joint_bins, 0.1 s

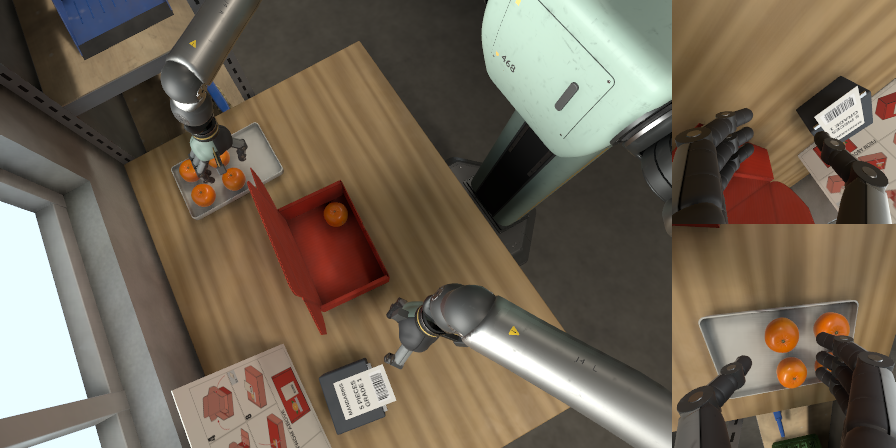R joints 100 33 -119 66 -65 12 126, 683 -317 892, 14 -1 -99, 99 -1 14, 74, tips 0 -47 145, 23 45 147, 0 45 146, -23 45 147. L joints 107 51 -124 125 -58 -26 18, 520 245 893, 42 1 -91, 70 64 32, 70, tips 0 45 145, 23 -43 147, 0 -43 147, -23 -43 147. Torso joints 725. Base. Camera 547 215 1716, -4 -29 -96, -88 47 -11

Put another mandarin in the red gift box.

124 128 128 126 131 127 127 152 128 128 128 128 128 128 128 128 128 128 128 128 128 128 128 128 128 128 128 141 128 128 128 128 128 128 128 128 128 128 128 128 128 128 128 128
